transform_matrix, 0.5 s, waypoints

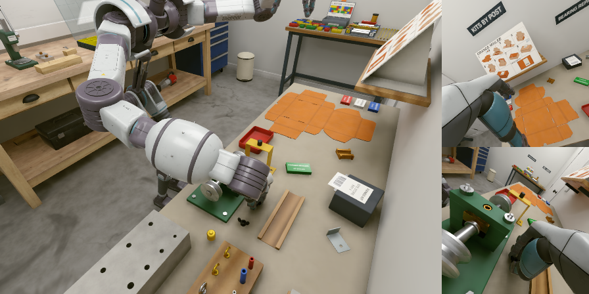R 766 -500 22, 1 0 -100, 15 99 0, 6, tips 20 43 153, 34 68 155, 9 72 154. L 659 164 462, 0 0 -100, -100 0 0, 119, tips 22 14 152, 30 -130 154, 6 -130 154. Base. Camera 875 -1007 656, -32 71 -63, 91 42 0
right matrix: -0.988 0.155 0.006 0.766 0.155 0.988 -0.002 -0.500 -0.007 -0.001 -1.000 0.022; gripper: 0.006; thumb: 0.020 0.043 0.153; index: 0.034 0.068 0.155; middle: 0.009 0.072 0.154
left matrix: 0.000 -1.000 0.001 0.659 -1.000 0.000 -0.005 0.164 0.005 -0.001 -1.000 0.462; gripper: 0.119; thumb: 0.022 0.014 0.152; index: 0.030 -0.130 0.154; middle: 0.006 -0.130 0.154
base: 0.000 0.000 0.000

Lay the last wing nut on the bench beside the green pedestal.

right matrix: -0.988 0.155 0.007 0.766 0.155 0.988 -0.002 -0.500 -0.007 -0.001 -1.000 0.016; gripper: 0.007; thumb: 0.020 0.042 0.153; index: 0.034 0.069 0.155; middle: 0.009 0.073 0.154
left matrix: 0.000 -1.000 0.000 0.659 -1.000 0.000 -0.005 0.164 0.005 0.000 -1.000 0.462
